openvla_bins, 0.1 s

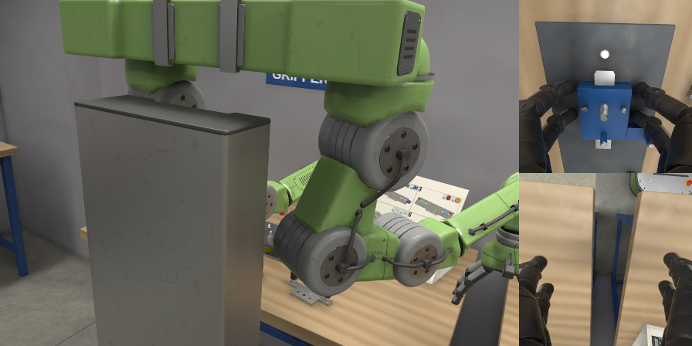R 496 279 881, -4 95 32, -89 -18 43, 126, tips 18 -74 147, 18 74 147, -18 74 147, -18 -74 147. L 191 224 1298, -4 95 32, -55 25 -80, 66, tips 18 40 146, 18 -42 147, -18 -42 146, -18 40 146. Base. Camera 1534, 4 -95 -32

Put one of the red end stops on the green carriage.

128 128 128 128 128 128 255 128 128 128 128 128 128 128 128 128 128 128 128 128 128 128 128 128 128 138 128 128 128 128 128 128 128 128 128 128 128 128 128 128 128
